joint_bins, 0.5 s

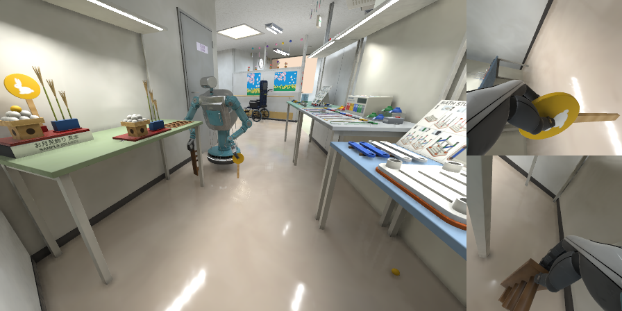R joints 34 36 -60 108 -4 -70 85, 454 -157 376, -12 13 -98, 95 -27 -16, 6, tips 14 34 124, 20 54 125, 5 56 125. L joints -2 27 -24 101 -38 -73 68, 338 381 337, -22 43 -88, -87 -49 -2, 4, tips 15 -34 125, 21 -53 126, 5 -54 125. Torso joints 20. Base. Camera 1866 1159 1036, -82 -45 -37, -47 88 -1

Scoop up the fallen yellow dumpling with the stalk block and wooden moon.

129 136 123 135 111 133 118 0 128 128 128 128 128 128 128 128 128 128 128 128 128 128 128 128 0 128 128 128 128 128 128 128 128 128 128 128 128 128
